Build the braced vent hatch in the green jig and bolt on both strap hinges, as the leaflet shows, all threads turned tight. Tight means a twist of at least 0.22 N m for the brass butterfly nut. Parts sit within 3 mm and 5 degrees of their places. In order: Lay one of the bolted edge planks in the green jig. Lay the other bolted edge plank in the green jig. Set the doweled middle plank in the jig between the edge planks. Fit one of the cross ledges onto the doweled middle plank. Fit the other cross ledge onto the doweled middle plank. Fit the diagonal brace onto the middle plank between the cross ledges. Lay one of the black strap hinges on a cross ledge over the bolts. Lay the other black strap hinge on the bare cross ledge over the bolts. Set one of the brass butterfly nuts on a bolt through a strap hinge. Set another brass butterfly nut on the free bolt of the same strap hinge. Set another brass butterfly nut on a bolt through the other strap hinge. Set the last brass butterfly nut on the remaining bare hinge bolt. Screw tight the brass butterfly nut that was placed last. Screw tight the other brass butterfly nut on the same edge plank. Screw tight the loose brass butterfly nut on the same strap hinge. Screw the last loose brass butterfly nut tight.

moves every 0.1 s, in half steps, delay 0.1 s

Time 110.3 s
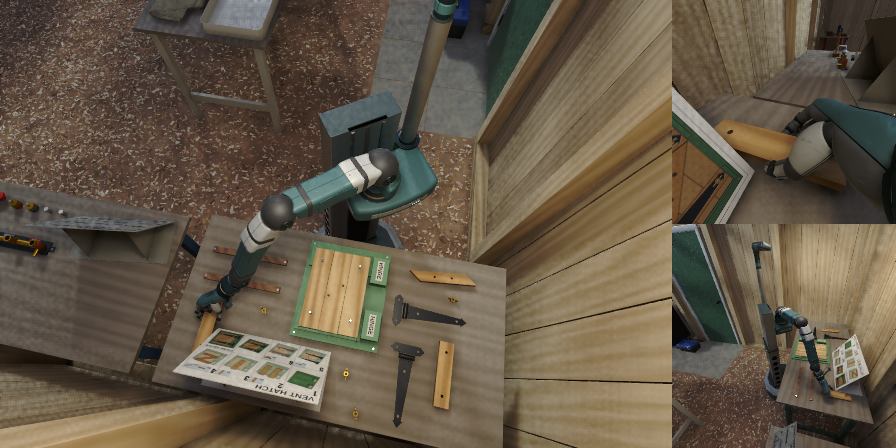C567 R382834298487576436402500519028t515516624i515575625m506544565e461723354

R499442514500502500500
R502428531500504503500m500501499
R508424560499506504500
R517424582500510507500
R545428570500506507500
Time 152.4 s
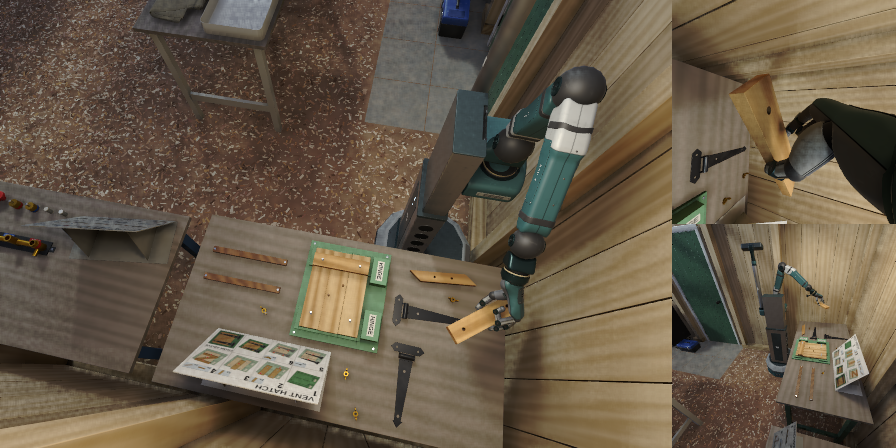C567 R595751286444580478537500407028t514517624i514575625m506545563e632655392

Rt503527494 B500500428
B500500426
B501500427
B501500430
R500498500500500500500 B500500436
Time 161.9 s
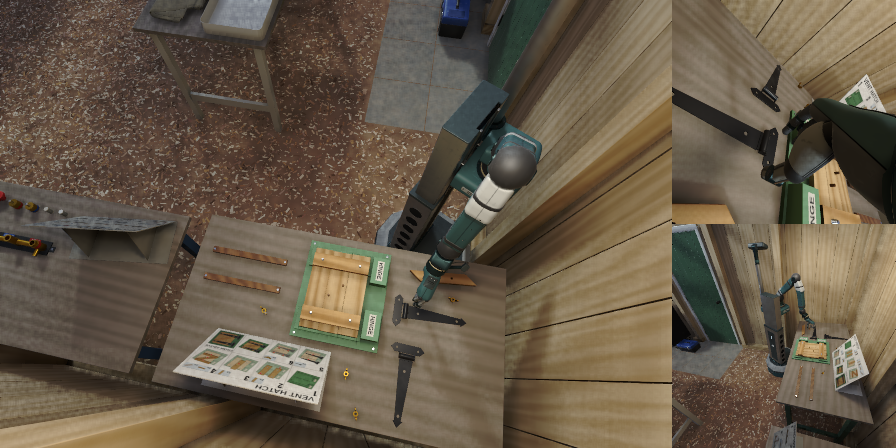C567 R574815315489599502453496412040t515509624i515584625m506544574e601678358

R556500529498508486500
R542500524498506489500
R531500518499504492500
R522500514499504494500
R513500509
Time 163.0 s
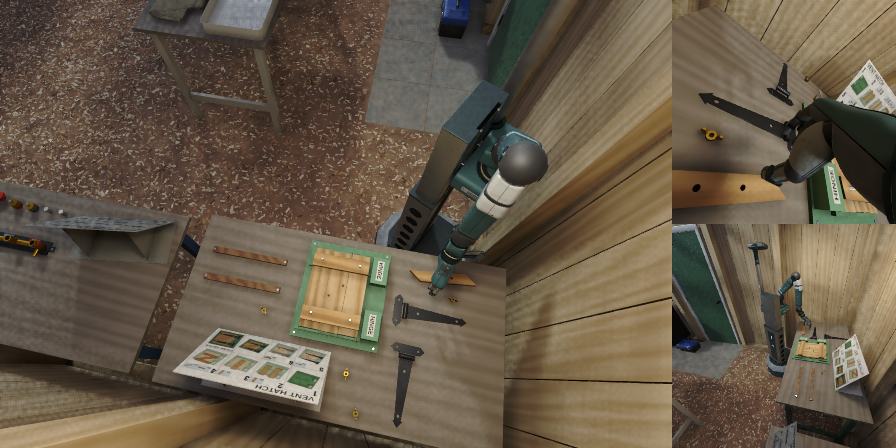C567 R587815323500600500446500416040t515509624i515584625m506544574e605674359

R499500502 B475499545
B468498557
R501500498 B463498564
B461498568
R500500500 B460497570
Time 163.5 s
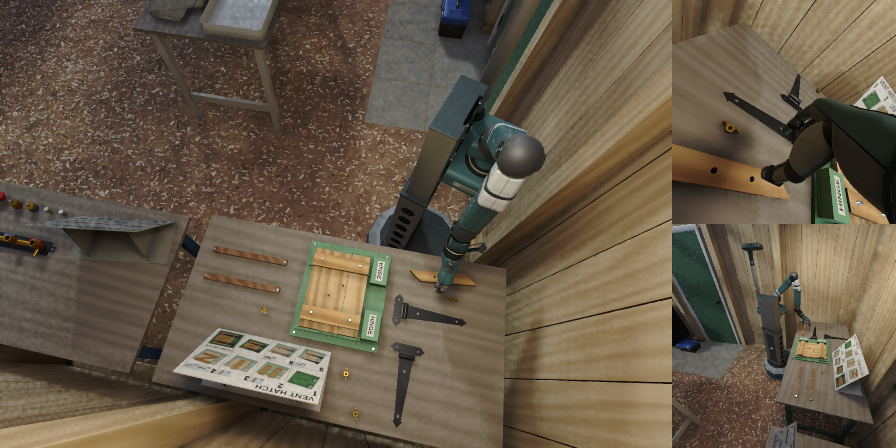C567 R594815327500600500465500407040t515509624i515584625m506544574e604675366

B462497568
B465498560
B471498549
B478499538
B487499523
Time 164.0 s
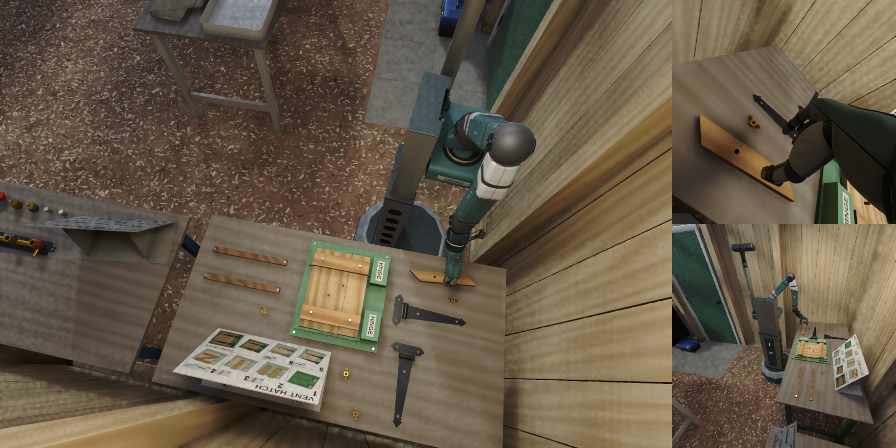C567 R599815333500600500487500401040t515509624i515584625m506544574e601675373

R501500498 B495500509
R500500500
R500500500
hold
hold
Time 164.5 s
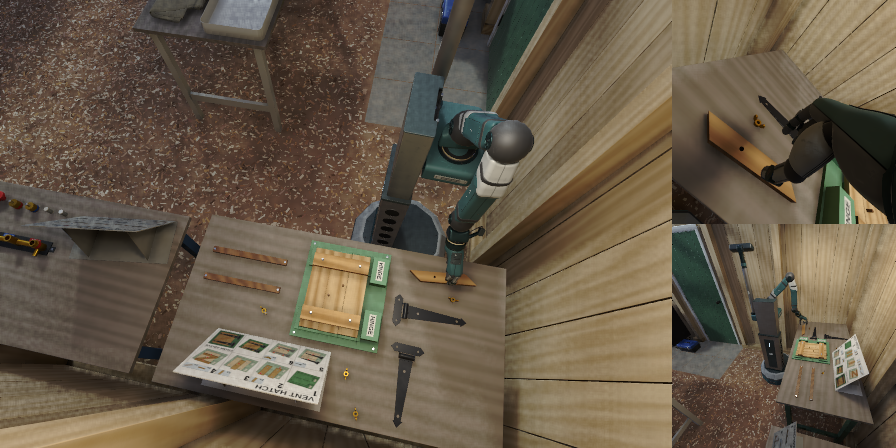C567 R600815334500600500490500401040t515509624i515584625m506544574e600675373

hold
R500502500
R500518500
R502534501
R502542501
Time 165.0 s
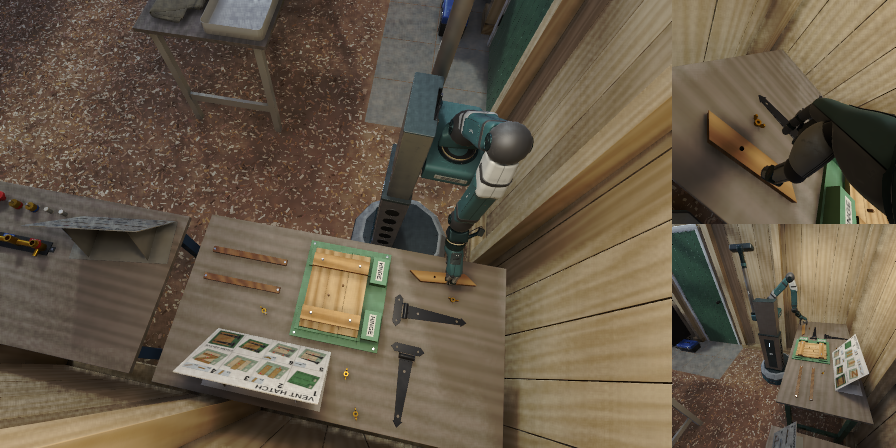C567 R600817334500600500490500401040t515509624i515584625m506544574e600678370

R500544500
R500538500
R500528500
R500514500
hold
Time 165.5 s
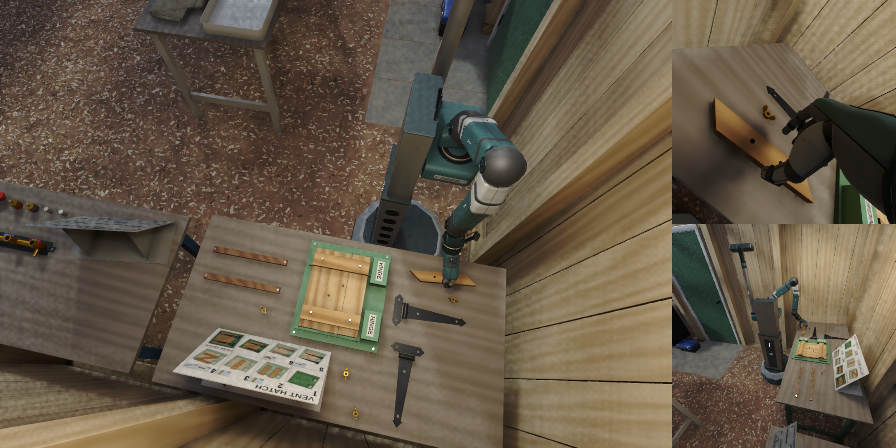C567 R600827334500600500490500401040t515509624i515584625m506544574e599686363

hold
hold
hold
R500512500
R502524501
R502530501502498501500
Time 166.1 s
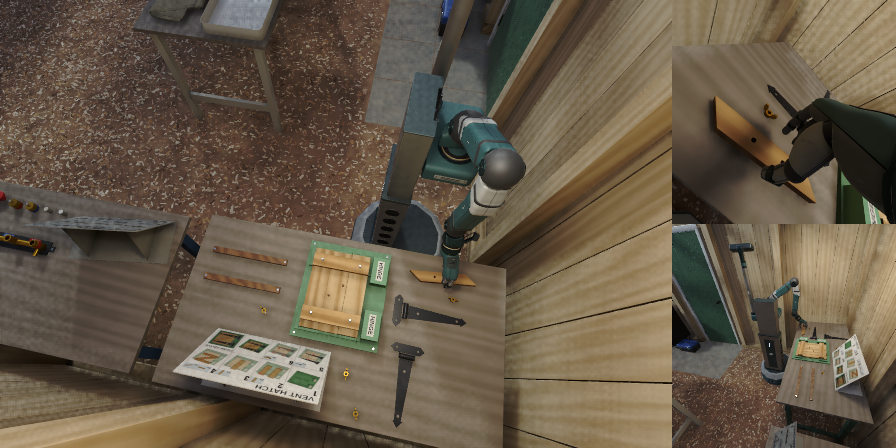C567 R600828334500600500490500401040t515509624i515584625m506544574e599687362

R500530500
R500526500500500500500
R500520500
R500510500
hold
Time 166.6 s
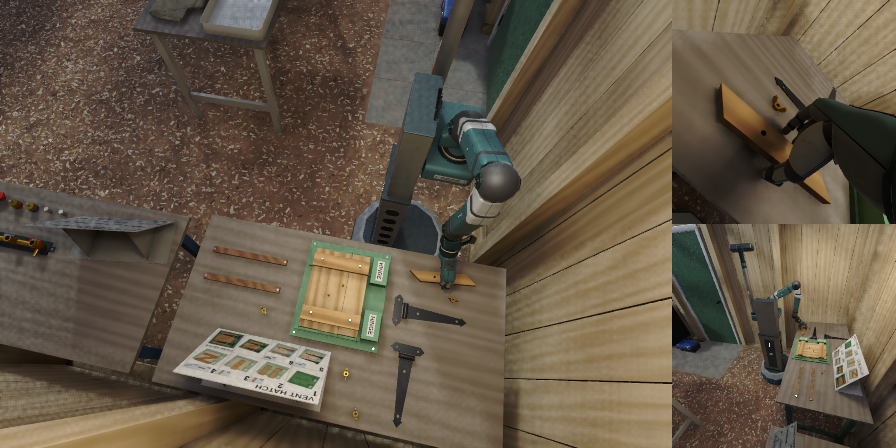C567 R600836334500600501490501400040t515509624i515584625m506544574e599695357

R500500500
Rt500505500i500494500
hold
Ri500494500
Rt500504500i500495500
Ri500495500
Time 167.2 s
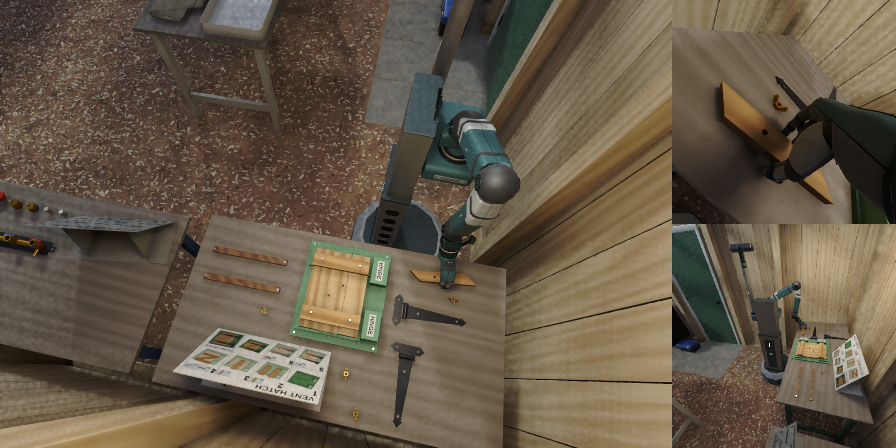C567 R600836334500600500490500400033t515513624i515579625m506544574e599695357

Rt500504500i500496500
Rt500504500i500496500
Rt500504500i500496500
Rt500504500i500496500
Rt500504500i500496500
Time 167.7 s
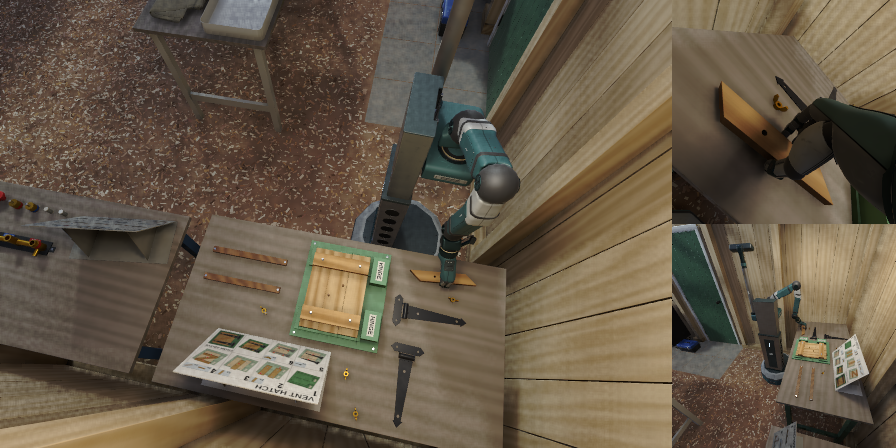C567 R600836334500600500490500400023t515519624i515572625m506544574e599695357

hold
Rt501513498i502487497m500500497
Rt502523494i503478493
Rt502525493i503475492m500500497
Rt502526493i503475492m500500497
Rm500500497
Ri504475492m500500497
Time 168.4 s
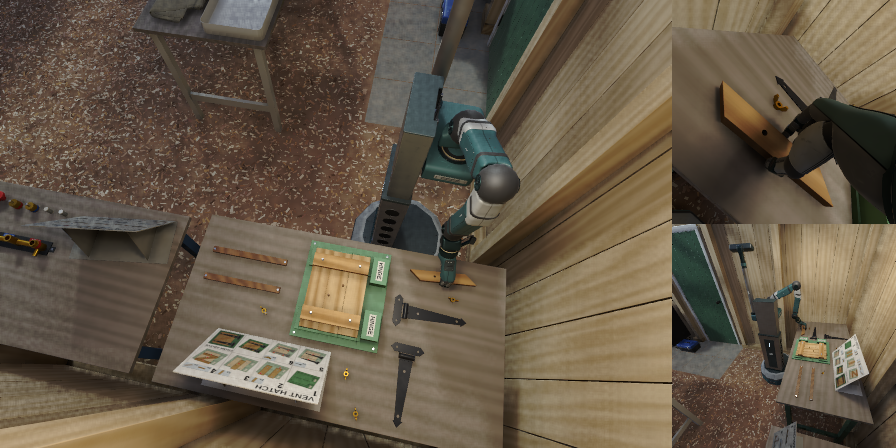C567 R600836334500600500490500400021t515521624i515570625m506544569e599695357

Rm500500497
hold
R500496500m500500497
R500492500
R500480500m500500497
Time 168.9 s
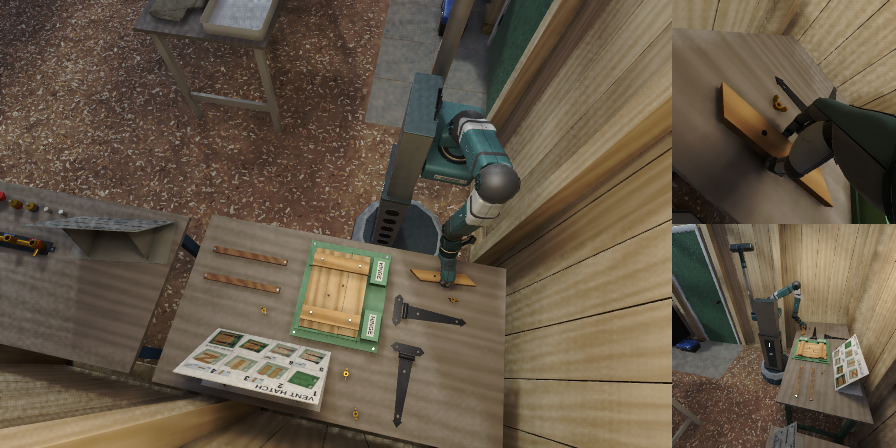C567 R600835334500600500490500400021t515521624i514570625m507544565e599694357

R500464500
R508450489500498500500
R523440469500492500500
R543438445500486500500
R564444420500482500500
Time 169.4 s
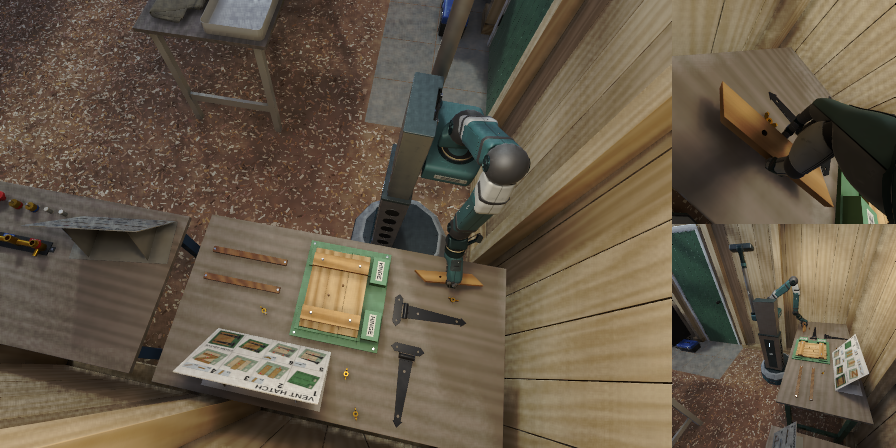C567 R605822327500600500496500400021t515521624i514570625m507544563e603681366

R578452411500480500500
R585460416500480500500
R585464426500480500500
R580468439500484500500
R567474453500486500500
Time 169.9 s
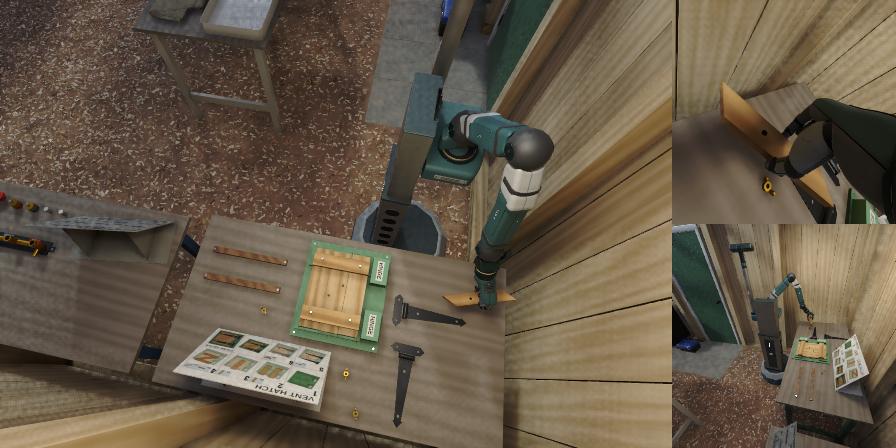C567 R627811307499600501514501401021t515521624i514570625m507544563e614678370

R556480464500490500500
R545486473500492500500
R534490481500494500500
R524492488
Rt501526492m500501499
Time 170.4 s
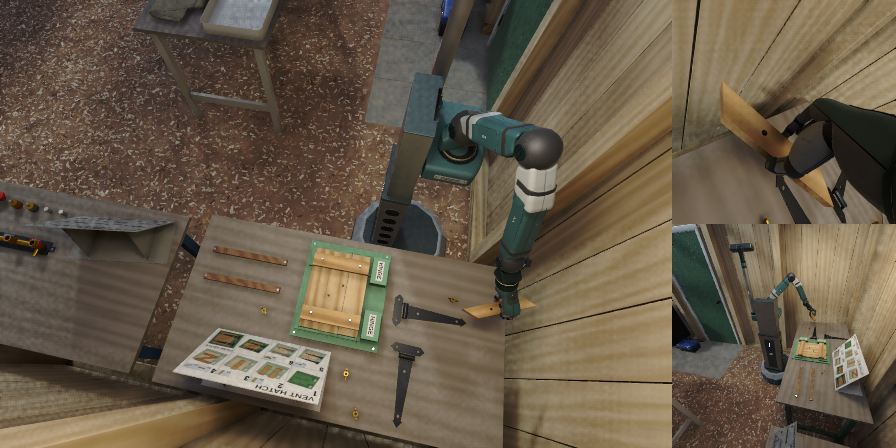C567 R638807300499600501521501402021t515521624i514570625m507544563e619678370

R503498500498500499500
hold
hold
B499500500
B495500500
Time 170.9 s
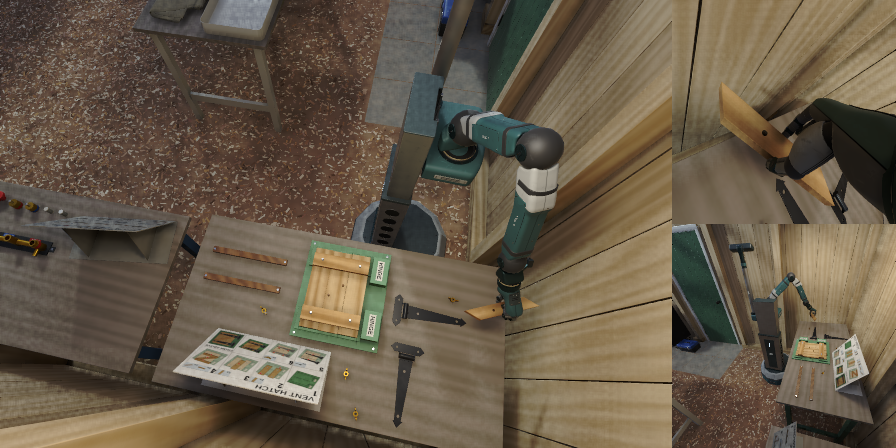C567 R638807299499600501521501402021t514522624i514570625m507545562e619678370

R499500502 B490500500
B484500501
B479500502
B473500502
B469500502
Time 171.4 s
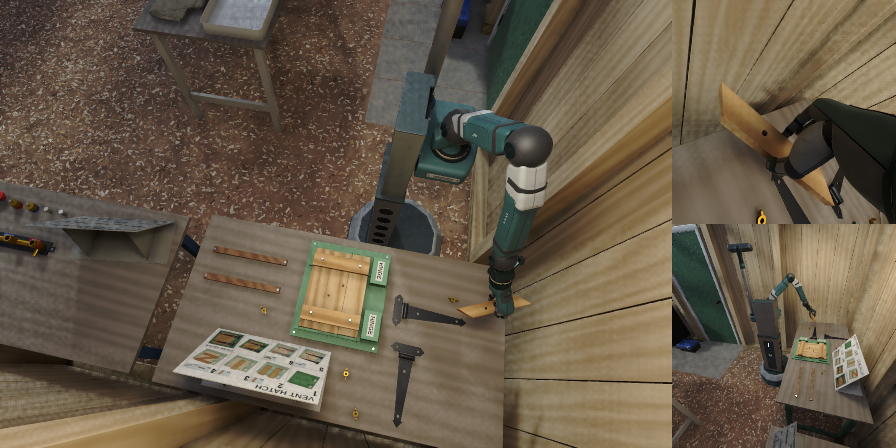C567 R629807302499600501522501402021t514522624i514570625m507545562e610678373

B464500503
B459500504
B455500504
B451500504
B447500504
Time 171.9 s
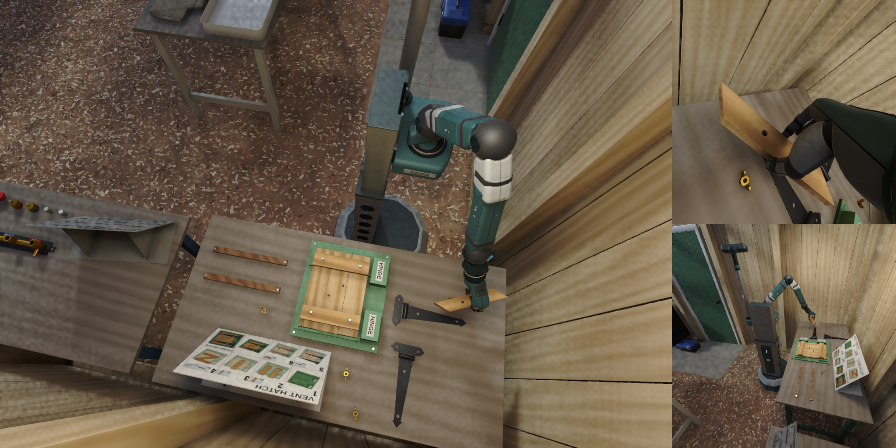C567 R611807307499600501523501403021t514522624i514570625m507545562e593678377

B443500504
B439500504
B436500505
B434500505
B432499505
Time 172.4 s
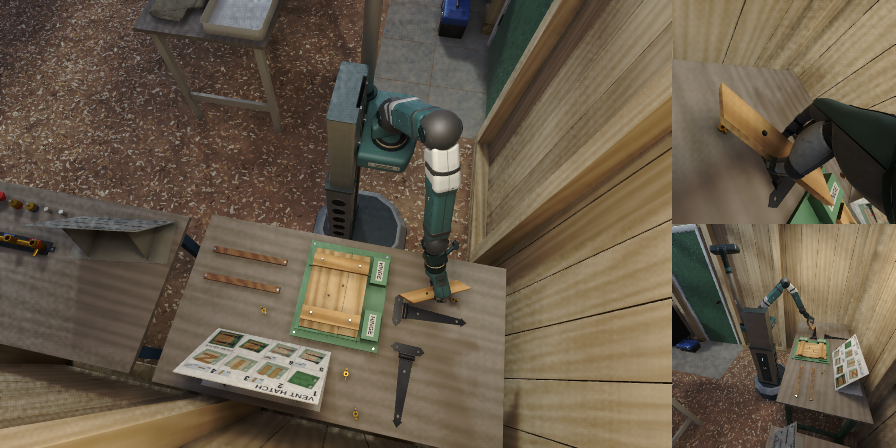C567 R577807316499600501524501403021t514522624i514570625m507545562e556678387

B430499505
B429500504
B428500503
B427500505
B426499506
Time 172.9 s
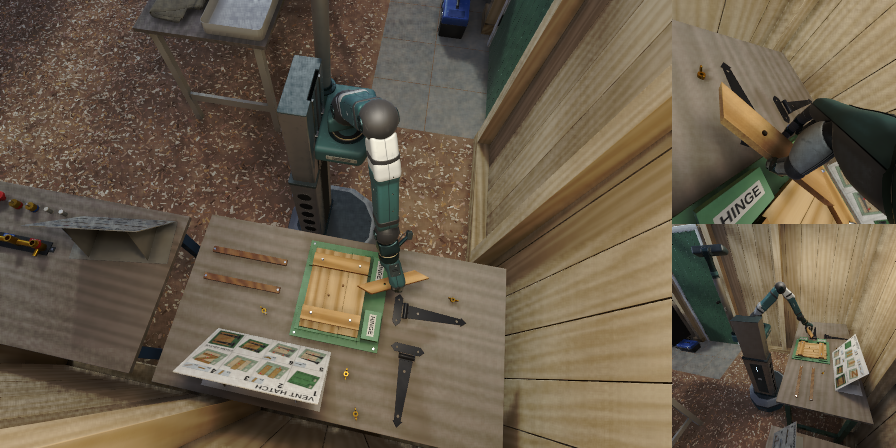C567 R545807324499600501526501403021t514522624i514570625m507545562e527678393

B426499506
B427500504
B427500503
B429500505
B431499506
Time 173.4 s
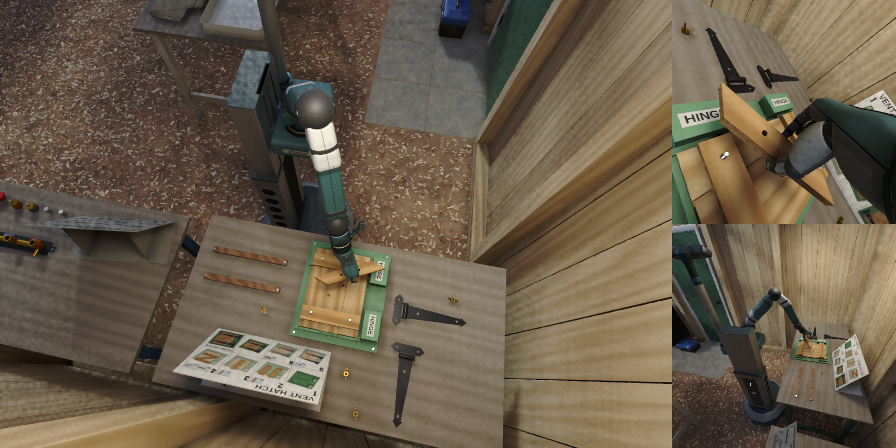C567 R504807334500600500528501404021t514522624i514570625m507545562e481678403

B432499505
B435500504
B438500502
B441500504
B444500505
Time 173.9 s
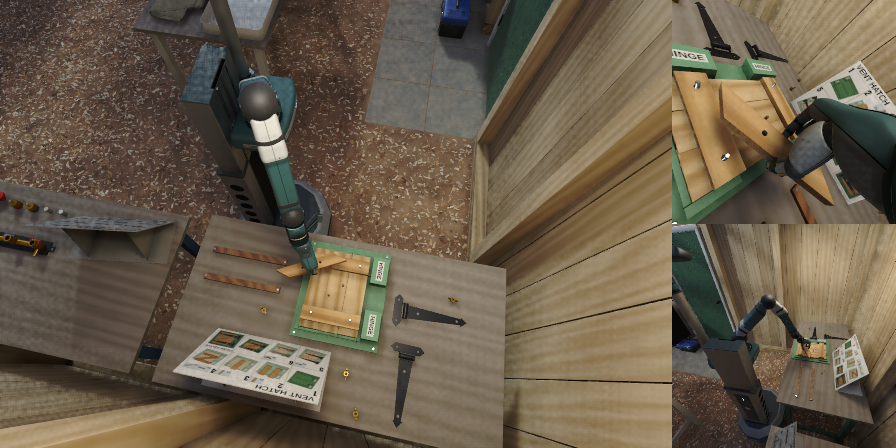C567 R472807341499600500529501404021t514522624i514570625m507545562e447678410

B448500504
B452500504
B456500503
B461500503
B466500503
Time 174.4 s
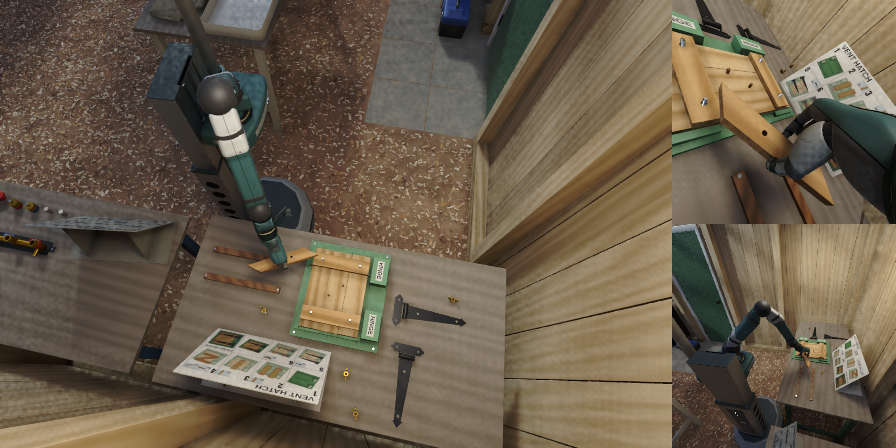C567 R448807346500600500531501405021t514522624i514570625m507545562e423678414

B470500502
B475500502
B481500501
B486500501
B491500500
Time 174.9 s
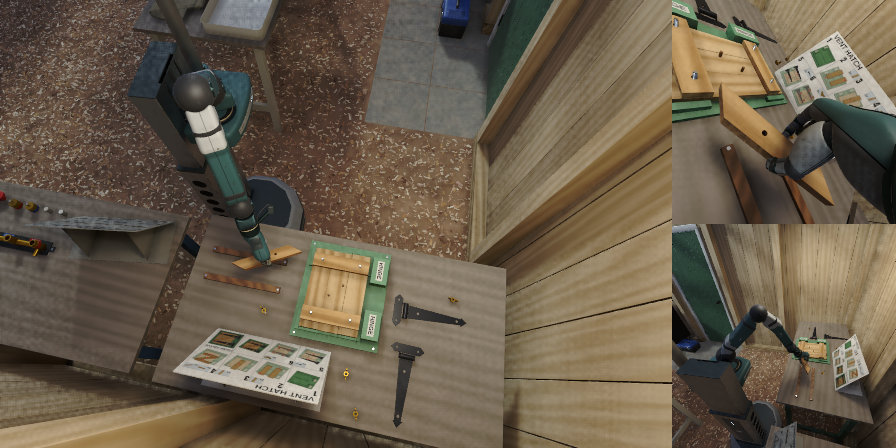C567 R436807348499600500531501405021t514522624i514570625m507545562e411678416

hold
hold
hold
hold
hold
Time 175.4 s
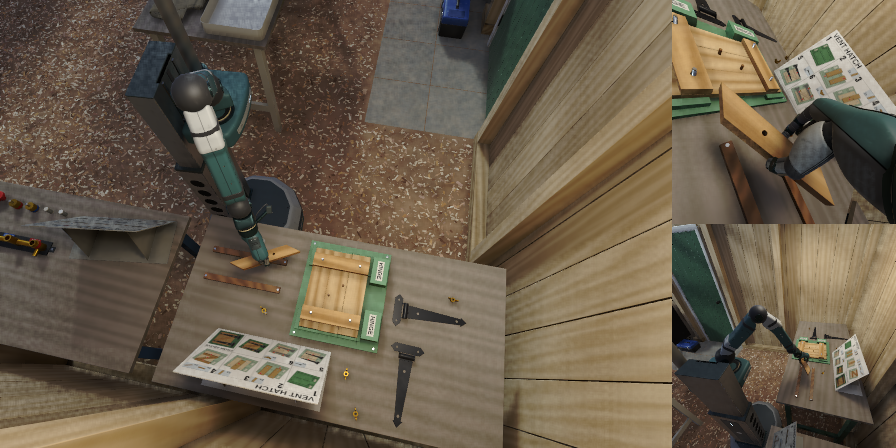C567 R436807348499600500531501405021t514522624i514570625m507545562e410678416

hold
hold
R516502489500498500500
R532504477500496500500
R553506465500492500500
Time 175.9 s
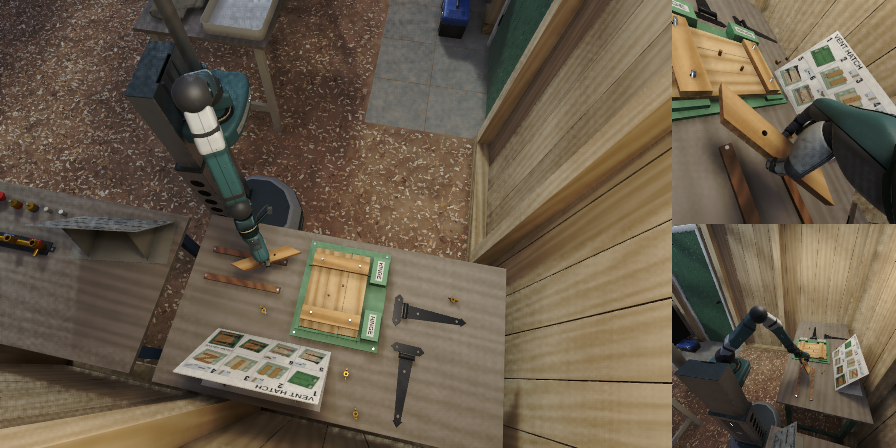C567 R438807346500600501532501405021t514522624i514570625m507545562e410679416

R570506455500490500500
R588510448500488500500
R603512444498486499500
R615512445498486499500
R618510451498486499500
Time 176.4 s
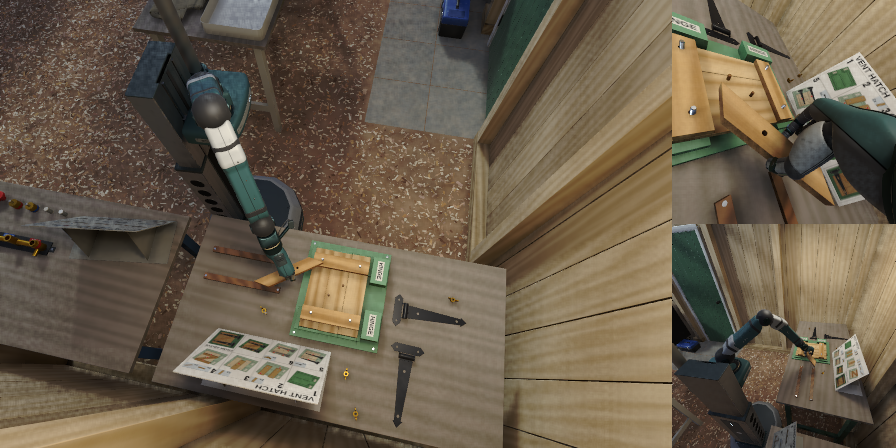C567 R464810332499600501544501410021t514522624i514570625m507545562e422693409

R615510458498488499500
R610510462498488499500
R597512470498490499500
R584514477498492499500
R565518486498494499500
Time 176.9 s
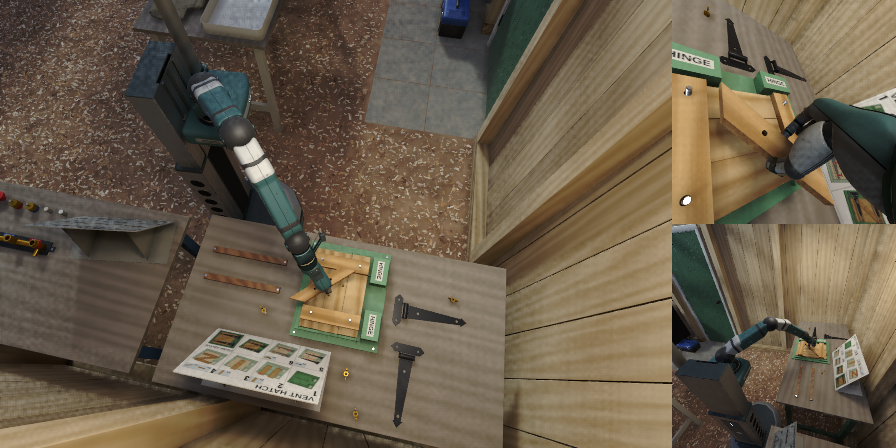C567 R489813323500600501552501415021t514522624i514570625m507545562e432708407

R549522491498494499500
R528524496
R508524499
R500516500
hold
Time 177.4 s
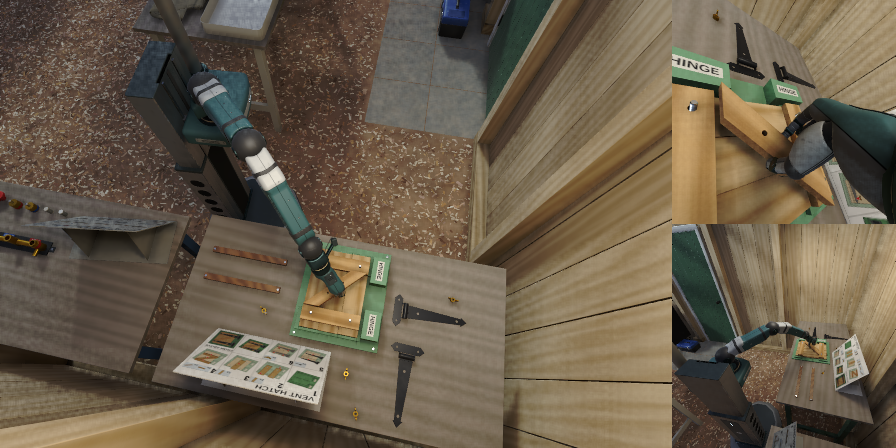C567 R498820322500600501555501417021t514522624i514570625m507545562e437720406

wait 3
R500500500
R502502501501502498500
R502504501
R502508501
R499510502
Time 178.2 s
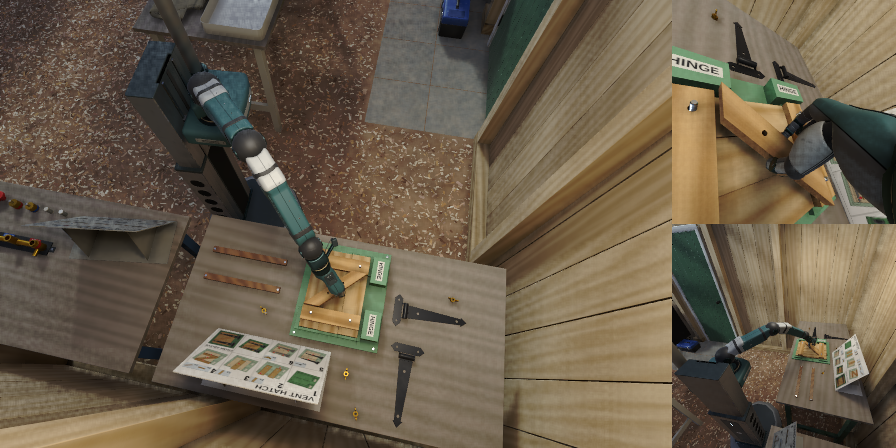C567 R499820322501600501554500416021t514522624i514570625m507545562e437721406

R499510502
R500510500
R500510500
R500510500
R500510500
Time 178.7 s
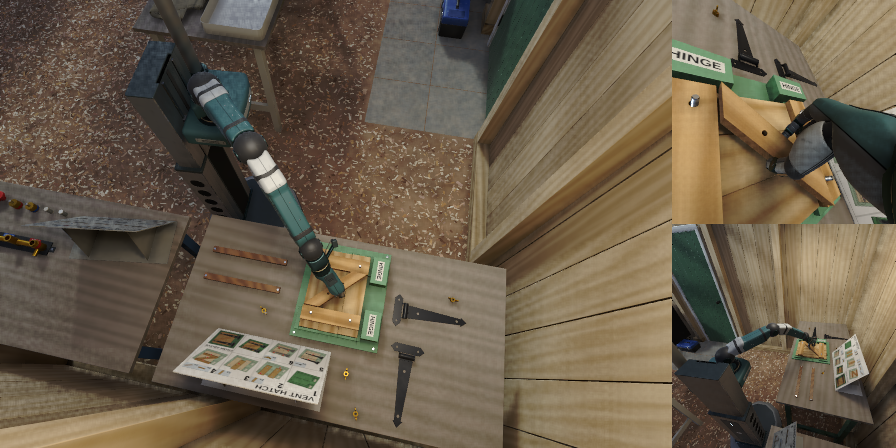C567 R499824322501600501554500416021t514522624i514570625m507545562e438724405

R500510500
R500510500
R500510500
R500510500
hold
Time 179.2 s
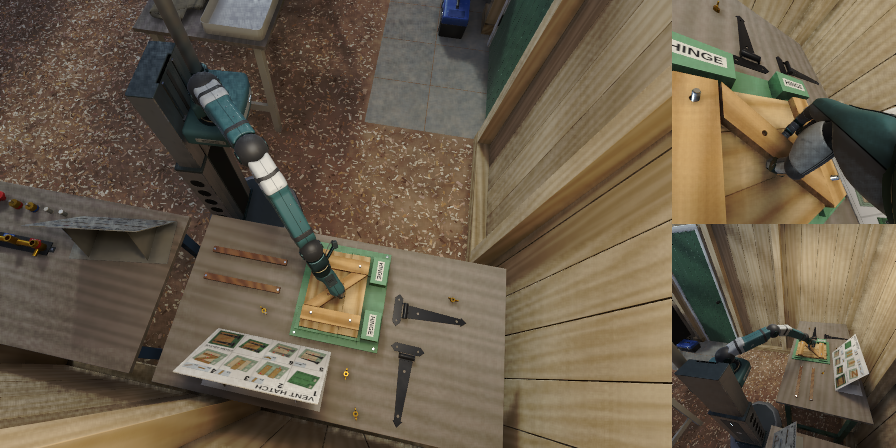C567 R499826322501600501554500416021t514522624i514570625m507545562e438726405

R499502502
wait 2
R500502500
Rt500513497i502487497
Rt500501500i500500501
Rt500498500i500502500
Rt500496500i500504500
Rt500491500i500509500m500499503
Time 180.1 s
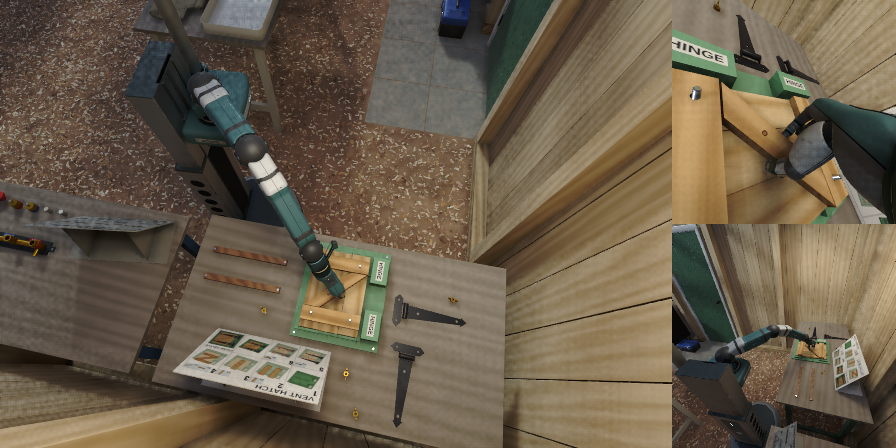C567 R499827322501600501554500416024t514520624i514572626m507545562e438726405

Rt501491500i501511500m500499506
Rt501495500i501511500m500500507
Rt501499500m500500506
Ri501504499m500500506
Ri500502500
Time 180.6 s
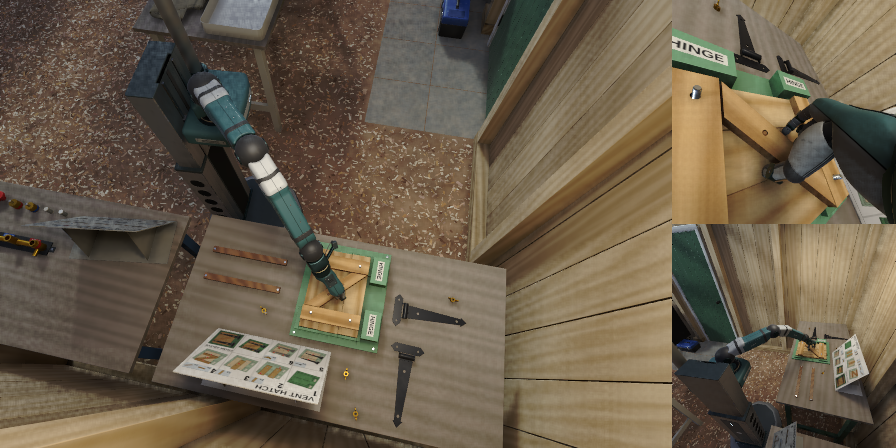C567 R499827322501600501554500416038t515512624i515585625m507544570e438726405

R500492500i500499500
R500474500i500496500
R495456504502506497500i500496500
R486442512503512492500
R471442523503522485500
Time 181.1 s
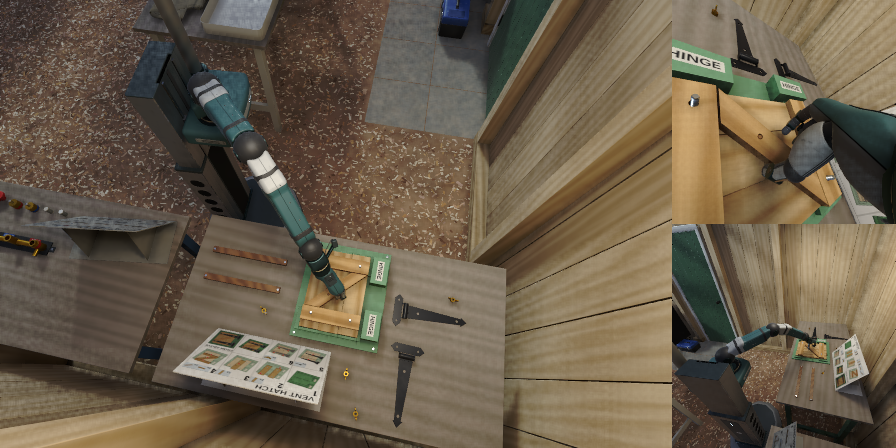C567 R498821322503600502552500414036t515512624i516582625m506544574e437717406

R455452537505536474500
R447466545508544466500
R447476548508544466500
R452484544508538469500
R457488538507534473500
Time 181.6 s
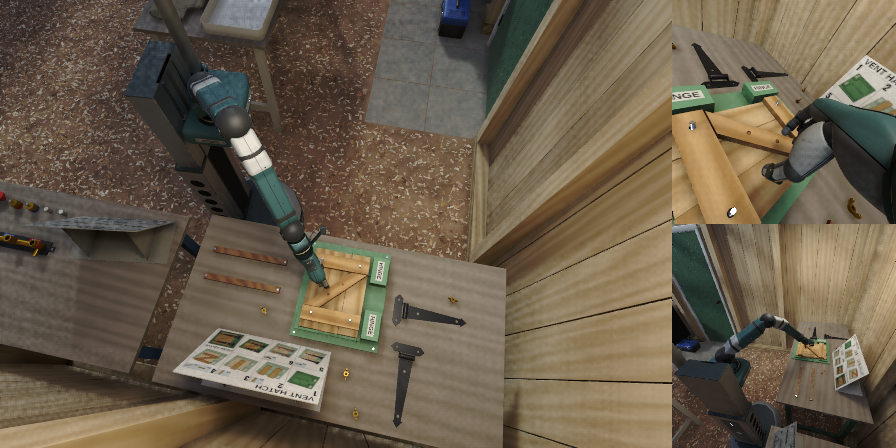C567 R487810332528596502522496403036t515512624i515582625m506544574e431699410

R465490534507528478500
R473492527504522481500
R477494521503516485500
R484496515503512490500
R490496510502508494500
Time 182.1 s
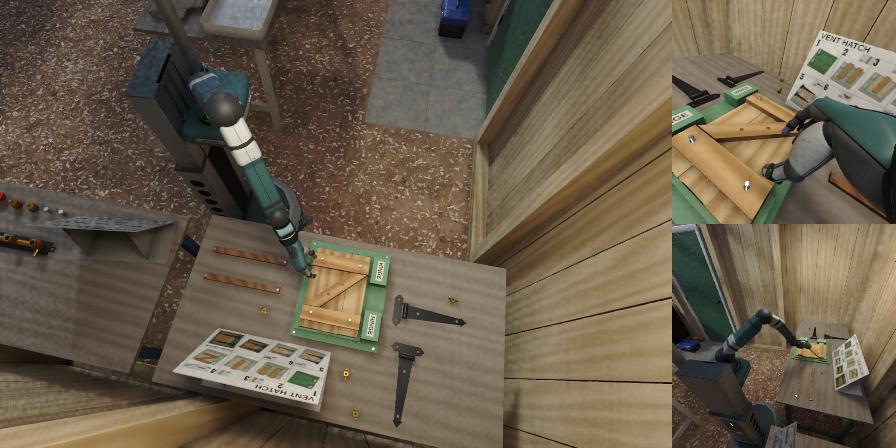C567 R479807340548588497496499400036t515512624i515582625m506544574e426690414

hold
R500500500500500500500
R500502500500500500500
hold
Ri500501501
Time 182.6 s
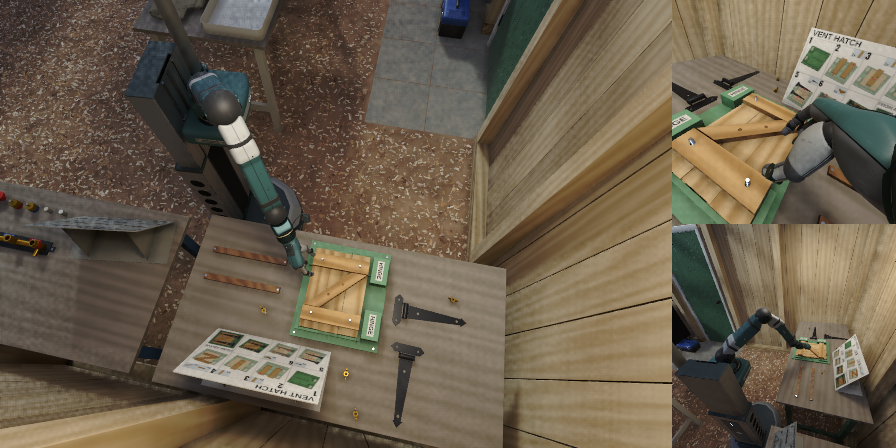C567 R478807341550587497494500400036t515512624i515582625m506544574e426689414

Rt500495501i500507501
Rt500486501i500515501
Rt500480500i500518499
Rt500482498i500516497
Rt500489498
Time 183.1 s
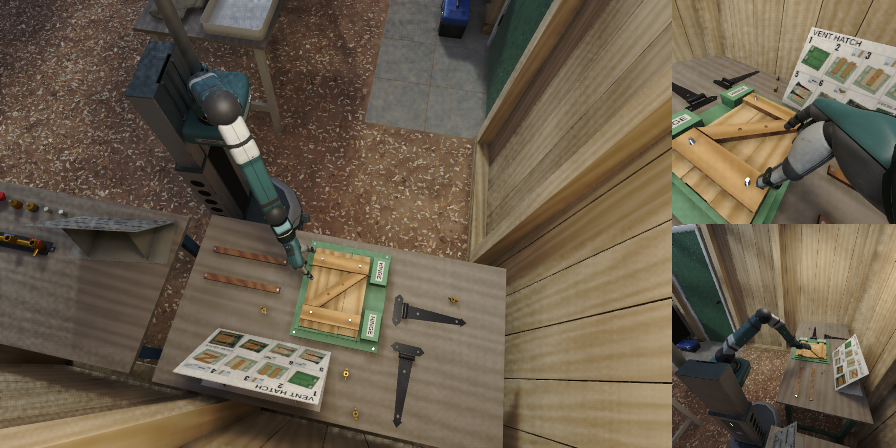C567 R478807341550587497494500400061t515495625i515599626m506544574e426689414

hold
hold
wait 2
B501500500
B506500499
B514500498
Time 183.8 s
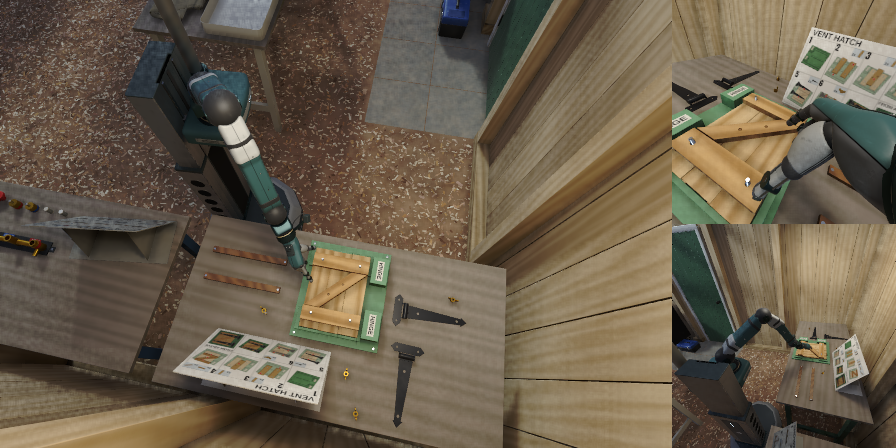C567 R478807341550587497494500400072t515488623i515606623m506544574e426689414

B523500496
B531500494
B539500492
B546500491
B553499490
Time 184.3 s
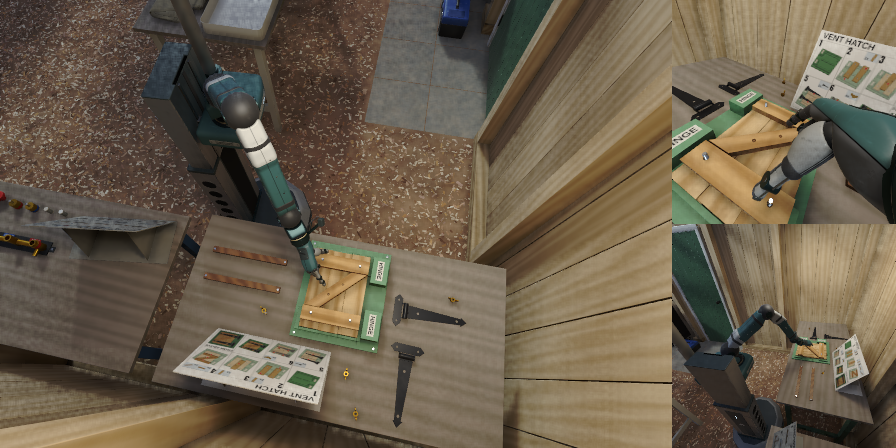C567 R491807337550587496492500400072t515488623i515606623m507544574e439689411

B558499489
B562499490
B566499490
B568499488
B569499488
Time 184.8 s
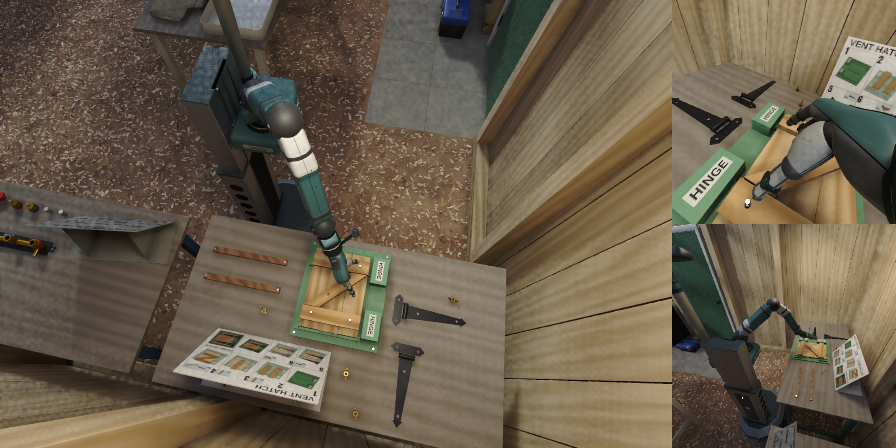C567 R521807325550587493487500401072t515488623i515606623m506544574e475689401

B569499488
B568499489
B566499489
B562499490
B558499490
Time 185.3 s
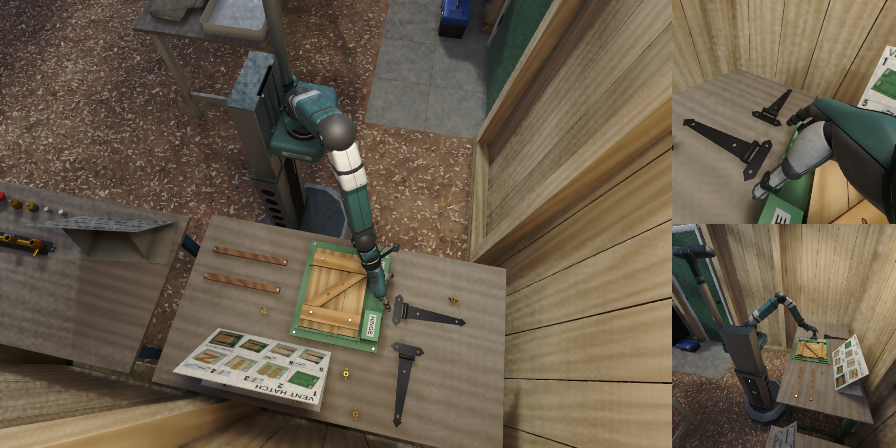C567 R550807313549587491482500402072t515488623i515606623m506544574e507689391

B552500491
B546500493
B539500493
B531500493
B522500495
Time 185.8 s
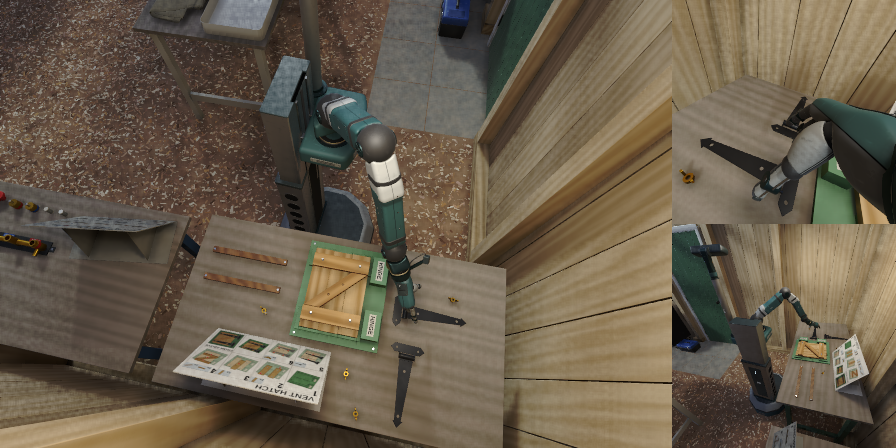C567 R568807304549587490480500402072t515488623i515606623m506544574e526689384

B514500497
hold
hold
hold
hold
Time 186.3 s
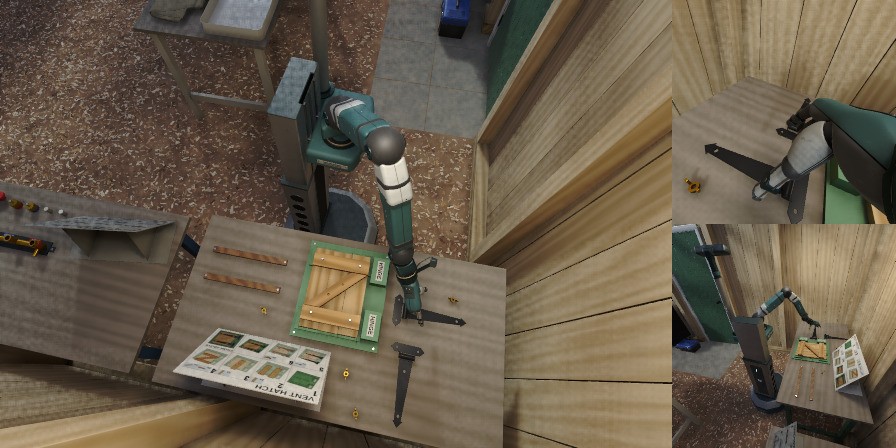C567 R572807303549587490479500402072t515488623i515606623m506544574e531689382

R503500500
hold
hold
hold
hold
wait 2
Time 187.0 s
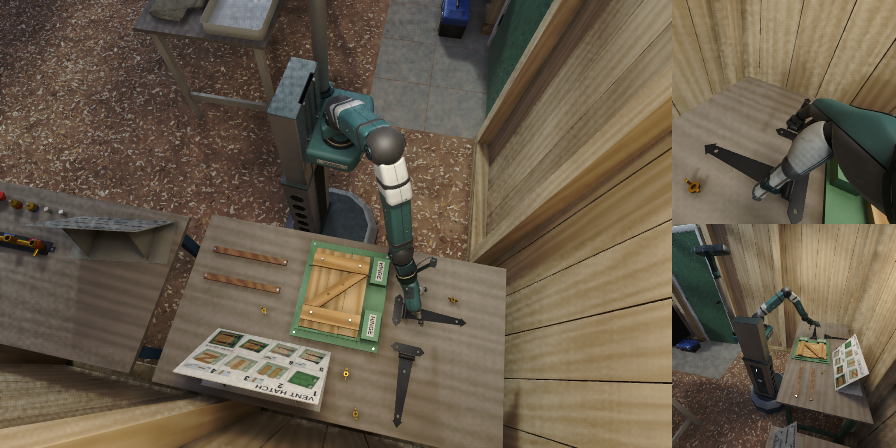C567 R572807302549587490479500402072t515488623i515606623m506544574e531689382

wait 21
R500516500t500511501i500483500
R501536498i500482498
R502556497t500513500i500484493
R502568497t500510496i501487484
R501572498t500512489i500495492
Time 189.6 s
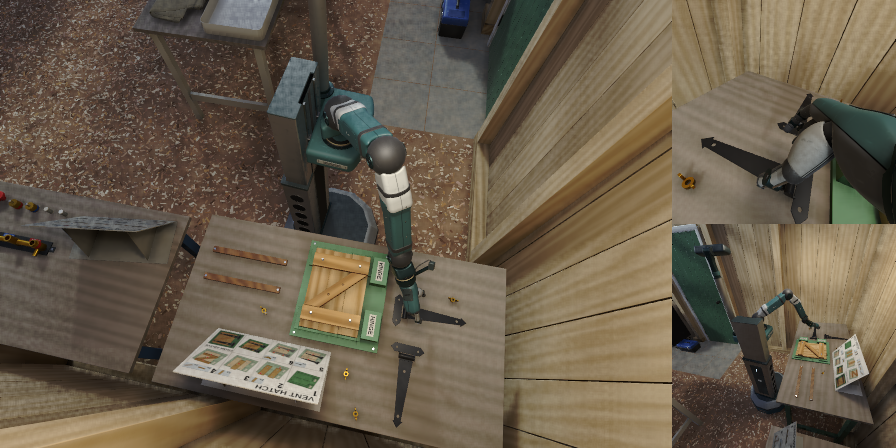C567 R572818302549587490479500402045t515503623i516583616m506544574e533698377

R500570497t500512484i500497493
R500560497t501509493i500498498
R498548499t500506502i501491494m500500498
R500536500t500500498i500499497m500500501
R499526502t499501497i500499500m500499500
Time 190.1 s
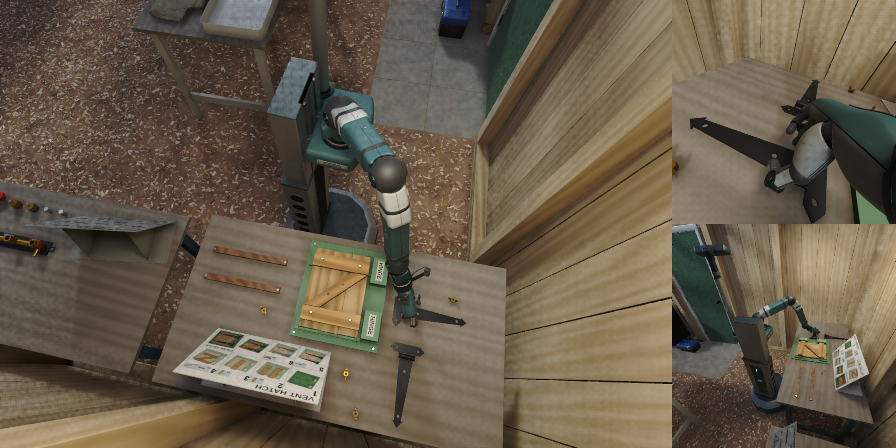C567 R572832302549587490479500402028t516516614i516575607m507544573e535709373

R499514502t500499494i500504500m500500501
Rt500499496i500502500
R498500499
hold
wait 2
R500500500
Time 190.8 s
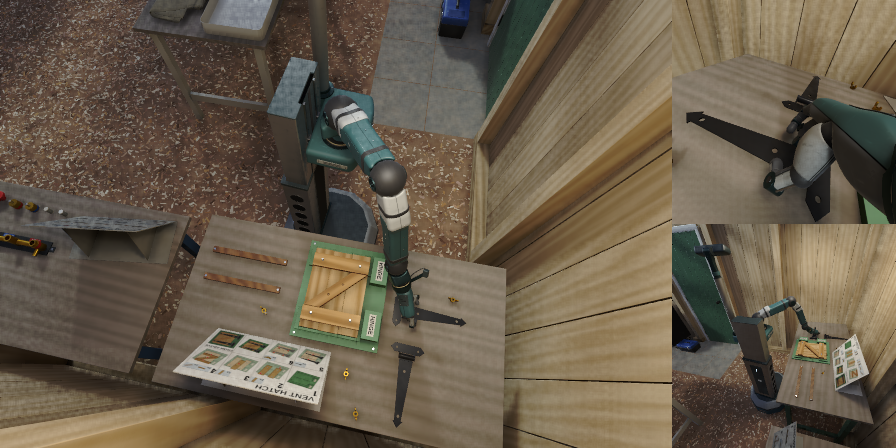C567 R572835302549587490479500402031t516515607i516578607m507544574e535712372

R501504498
R501508498
R500510500
R500510500
R500512500
R500512500
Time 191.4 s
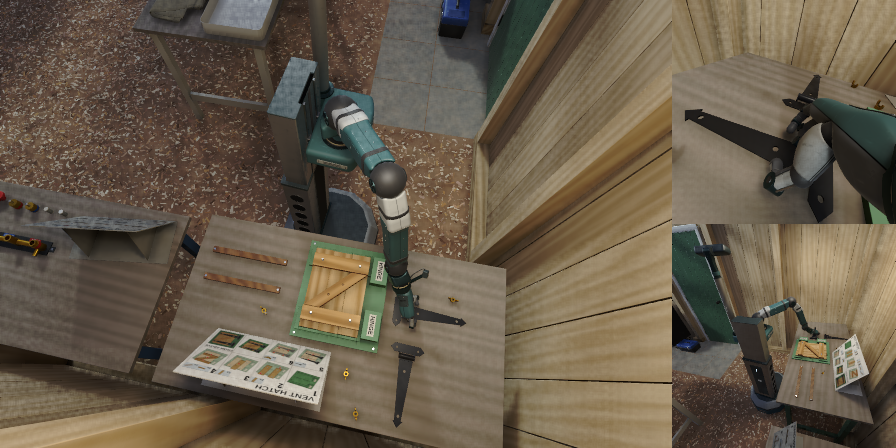C567 R572837301549587490479500402031t516515607i516578607m507544574e536715371

R500510500
R499508502
hold
R500502500
R500502500
